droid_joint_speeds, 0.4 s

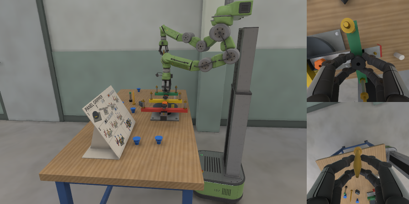R joints 26 49 54 9 121 147 -81, 603 -452 369, 0 0 -100, -100 7 0, 11, tips 19 -13 147, 18 13 147, -18 7 145, -18 -6 144. L joints -12 -28 84 46 135 128 -128, 459 116 140, -1 0 -100, -7 -100 0, 17, tips 20 17 146, 18 -16 146, -18 -11 144, -18 11 145. Torso joints 839. Base. Camera 172 1609 572, 24 -91 -33, -97 -25 -2

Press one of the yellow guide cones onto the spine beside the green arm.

[0.01, 0.00, 0.00, 0.00, 0.00, 0.00, 0.00, 1.00, 0.000, 0.000, 0.000, 0.000, 0.000, 0.000, 0.000, 0.000, 0.000, 0.000, 0.000, 0.000, 0.00, -0.07, 0.18, -0.18, 0.08, -0.12, -1.34, 0.98, 0.000, 0.000, 0.000, 0.000, 0.002, -0.002, 0.000, 0.000, 0.000, 0.000, 0.000, 0.000, 0.000, 0.000, 0.000, 0.000]
